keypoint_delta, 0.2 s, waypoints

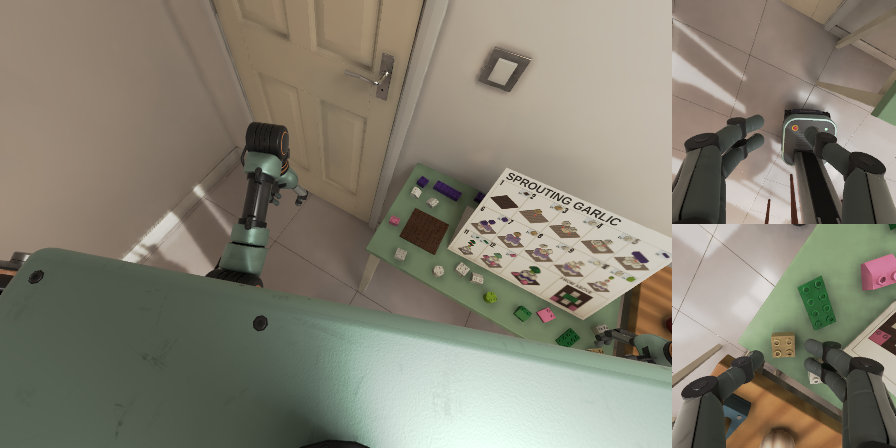R 714 764 -11, 0 100 0, -15 0 99, 44, tips 0 -31 145, 12 30 146, -12 30 146. L -140 647 387, 0 100 0, 98 0 -19, 44, tips 0 31 146, 12 -30 147, -12 -30 147. Base. Camera 1561, 0 90 43, 100 0 0

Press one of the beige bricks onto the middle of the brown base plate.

R503502499496501506497500498t500500500i500500500m500500500 L499500500505499500496500502t500500500i500500500m500500500 B500500500
